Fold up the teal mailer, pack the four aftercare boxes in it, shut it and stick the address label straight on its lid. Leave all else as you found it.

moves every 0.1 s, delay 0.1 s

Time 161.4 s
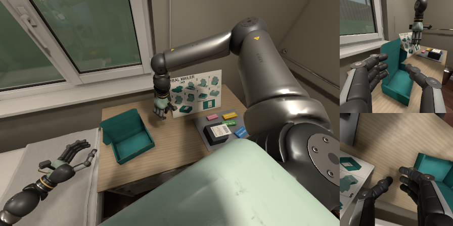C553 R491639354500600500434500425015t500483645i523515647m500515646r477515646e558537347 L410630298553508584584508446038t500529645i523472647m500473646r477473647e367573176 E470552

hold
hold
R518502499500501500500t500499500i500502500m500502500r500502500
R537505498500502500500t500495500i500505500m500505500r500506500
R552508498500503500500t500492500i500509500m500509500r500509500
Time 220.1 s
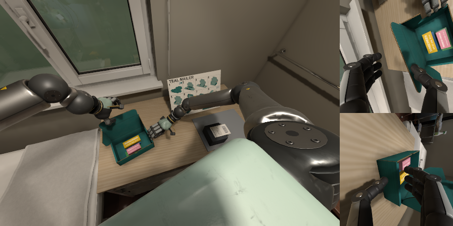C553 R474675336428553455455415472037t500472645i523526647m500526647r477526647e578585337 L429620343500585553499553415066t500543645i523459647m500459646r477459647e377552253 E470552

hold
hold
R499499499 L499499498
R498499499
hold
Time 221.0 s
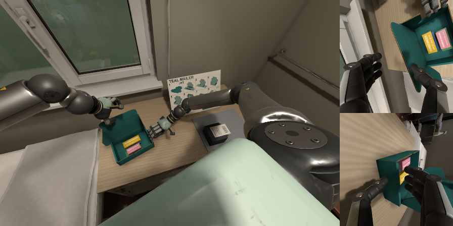C553 R473675336428553455455415472037t500472645i523526647m500526647r477526647e577585337 L429620343500585553499553415066t500543645i523459647m500458646r477459647e376552253 E470552

R499518499 L496537498503499500500
R499515499 L496533499
R500510499 L498519498502500500500
Ri500496500m500496499r500496499
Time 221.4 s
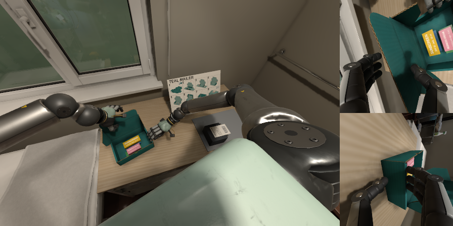C553 R473681336427552455456415472041t500472645i523530647m500530647r477530647e574588337 L428635343500583555500555417066t500543645i523459647m500458646r477459647e375562251 E470552

R500507498i500494500m500494499r500494499
Ri500492500m500492499r500493499
Ri500491499m500491499r500492499
Ri500490499m500490499r500491499
Ri500489498m500489498r500490498 L499499500
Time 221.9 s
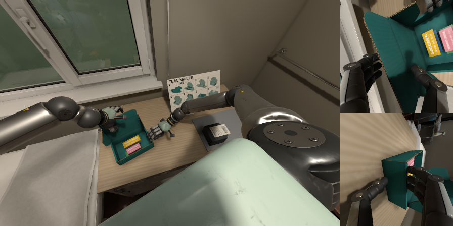C553 R473681337427551455457414472042t500472645i523531647m500531647r477531647e573589337 L428635343500583556500556417066t500543645i523459647m500458646r477459647e375563251 E470552

Ri500489498m500489498r500489498 L498499500
Ri500488498m500488498r500489498
Rr500489498
Ri500488498m500488498r500488498
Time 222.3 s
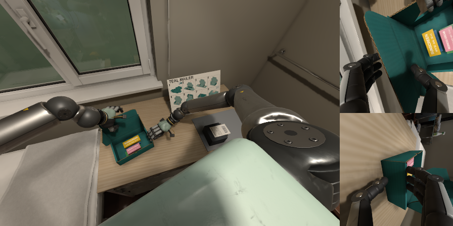C553 R472681337427551455457414472040t500472645i523529647m500529647r477529647e573589337 L427635343500583556500556417066t500543645i523459647m500458646r477459647e375563251 E470552

Ri500488498m500488498r500488498
R502508498i500487498m500487498r500488498 L499501499505500500500
Rr500488498 L497502500515500500500
Ri500487498m500487498r500488498 L496503500521501500500e483521463
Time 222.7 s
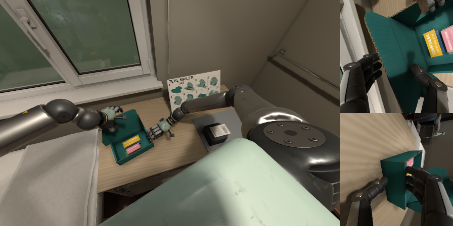C553 R472681336427551455457414472039t500472645i523528647m500528647r477528647e573589337 L427636343500579561500561421066t500543645i523459647m500458646r477459647e374564249 E470552

Ri500487498r500488498 L495503499523501500500e486527458
Ri500487498r500488498 L495503500523500499500e491534458
Rm500488498 L495504500522500499500e498539462
L494504501522500500500e504541467
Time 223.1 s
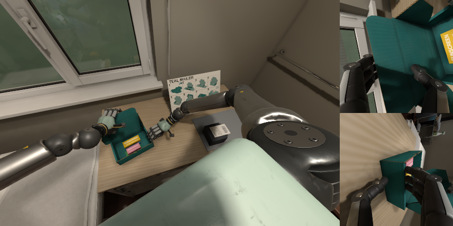C553 R472681337427551455457414472037t500472645i523527647m500526647r477526647e573589338 L426637344501556583500583444067t500543645i523459647m500458646r477459647e369575233 E470552

L495506501523500500500t500501500e511544474
Rm500488497 L495511500525499500500
L496518499527499501500
L497525499526499502500i500505499
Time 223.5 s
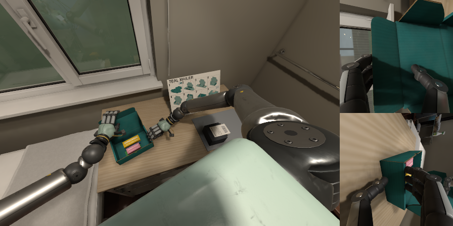C553 R472680337427551455457414472037t500472645i523526647m500526647r477526647e573589338 L424639345500527596501596473067t500543645i523454647m500458646r477459647e372593223 E470552

L499531497520500502500i500507499
L502535494511500501500i500509500
L503528494505500501500t500503501i500509500m500502501
L501515496i500511500
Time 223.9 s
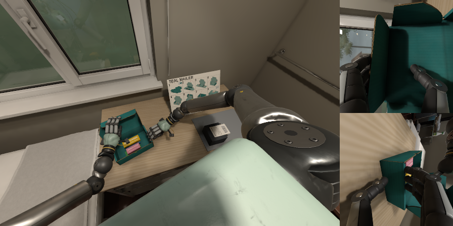C553 R471680337427551455457414472037t500472645i523526647m500526647r477526647e573589338 L424650343500505600500600495069t500542645i523453646m500455646r477458647e382607222 E470552

Rm500489497 Lt500503500i500511499m500505500
Lt500504500i500510499
Rr500490497 Lt500498500i500503500m500501500r500501500
Lt500494500m500502500r500503500
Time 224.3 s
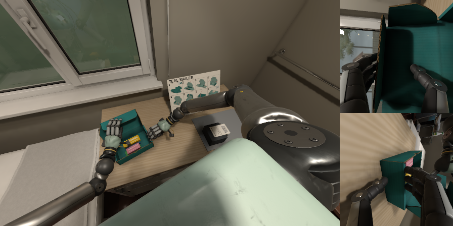C553 R471680337427551455457414472037t500472645i523526647m500526646r477526647e573589338 L424651342500503600500600497067t500542645i523457646m500456647r477456647e384609222 E470552

Ri500488497 Lt500495500i500501500r500502500
L498492501499500500500t500489499i500506500m500506500r500507500
Rr500491498 L497477502497500500500t500482496i500511499m500511499r500511499e486483500
L497467494491501498500t500479495i500514499m500513499r500513499e474469492
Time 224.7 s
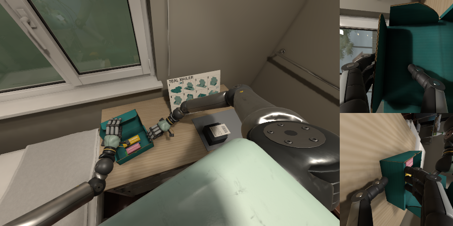C553 R471680337427551455457414472036t500472645i523526646m500526646r477526646e573589338 L424649342500505600500600495058t500534645i523456647m500458647r477459647e383609222 E470552

Rm500490498 L498465480483503494500r500509499e465456479
L493474466482507488500t500482495i500516498m500515498r500515498
L484491458485510481500t500485496i500515498m500514498r500514498
R504502498 L478505456487511476500t500490497i500513498m500512498r500512498
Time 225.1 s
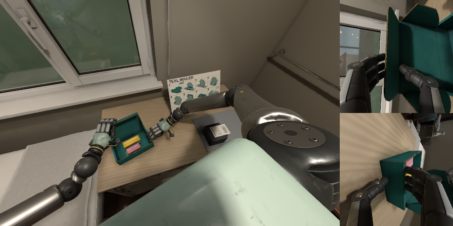C553 R472681337427551455457414472037t500472645i523526646m500526646r477526646e573589338 L422638332508525596511596474022t500513639i523473645m500473645r477474645e370592213 E470552

R504489499500501497500i500489498 L475508455487512474500t500517506i500498502m500498502r500497502
R504484501497502496500r500493499 L479507465489510478500i500494503r500494502
R503488501i500497499m500498499r500500501 L490503483494505489500i500493503m500494502
Ri500507501m500507501r500506501 Li500497501
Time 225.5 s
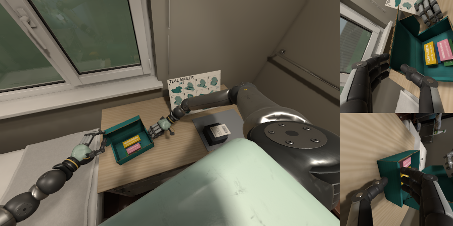C553 R473676337428553455453415475028t500472645i523516645m500517645r477518645e576586338 L413641316530534589535583456029t500522644i523474647m500475646r477475646e365577193 E470552

R501499500i500509502m500509502r500507501 L502500500500501500500m500499500
Ri500508502r500506501
Ri500505501 Li500501499
L500499499
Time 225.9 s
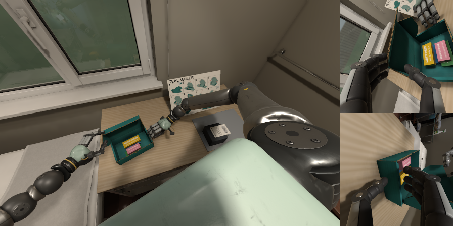C553 R473676337428553455453415475036t500472645i523524646m500525646r477525646e576585337 L413641316532534588535582455036t500527645i523472648m500474647r477474646e364576192 E470552

R502497502496502499500 L497500496498502497500i500502499
R504493505491505497500 L491502493494504492500
R505491507488506495500 L487503491492505490500i500503499
R504492508487506495500 L486503491492506489500
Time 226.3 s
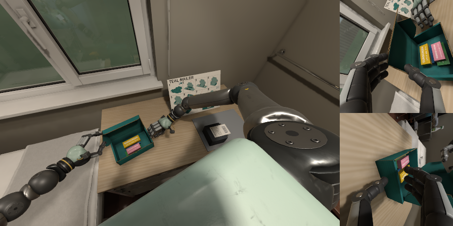C553 R474674338428551453450415485036t500472645i523526647m500525646r477526647e577585337 L411641314538536585539577450036t500527645i523473647m500474647r477474646e364574191 E470552

R503492508488506495500 L486504491492506489500i500501500
R504491508488506495500 L486504491491506489500
R505491508487506495500 L487503491491506489500
R505491508487506496500 L487502491491506489500
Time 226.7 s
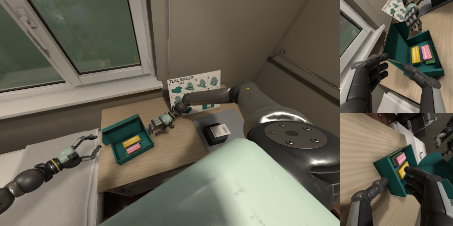C553 R476670342427548451443418505036t500472645i523526647m500525646r477526647e577585338 L405643310551539576546563437036t500527645i523474646m500474647r477474646e364572190 E470552

R506490510483508494500 L482505490489507486500
R508487514478511491500 L475507489485510481500
R508485516474513489500 L473507497482512479500
R508484516473513489500 L477507511482512479500
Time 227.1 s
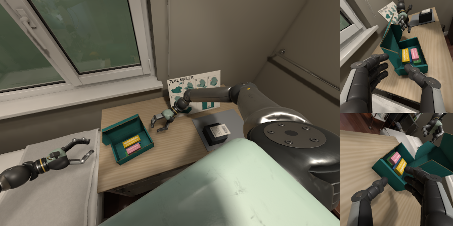C553 R478665348425542448437431536036t500472645i523526647m500525646r477526647e576586338 L396646306569538561549537421036t500527645i523474646m500474647r477474646e363572195 E470552

R502483517473513490500 L483507524484511481500
R494482519474513490500 L490507532487509484500
R484481518474513490500 L497503525492505491500
R475479518475512491500 L501500510497502497500
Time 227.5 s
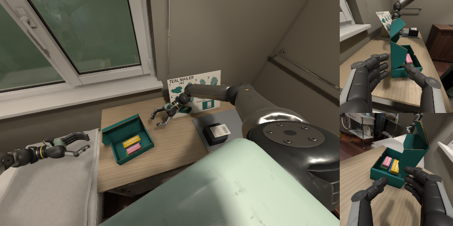C553 R477658356421533448439464570036t500472645i523526647m500525646r477526647e574587337 L390649315586528542543506410036t500527645i523474646m500474647r477474646e367578222 E470552

R473479515479510492500
R476482511483508493500 L501499498
R486489507489506495500
R495496503
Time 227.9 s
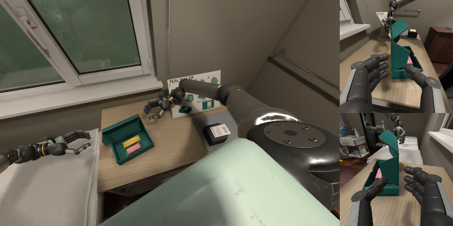C553 R467650363418528450447494585036t500472645i523526647m500525646r477526647e565589339 L390649317587528541542504409036t500527645i523474646m500474647r477474646e369579227 E470552

hold
hold
hold
hold
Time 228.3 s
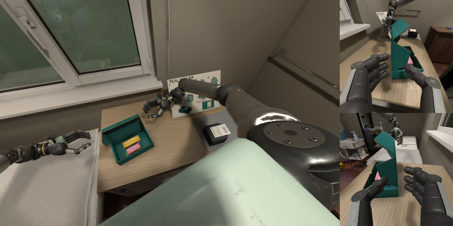C553 R466650363417527451448496586036t500472645i523526647m500525646r477526647e564589339 L390649317587528541542504409036t500527645i523474646m500474647r477474646e368579227 E470552

R501499498500500500500
L502500498
hold
hold
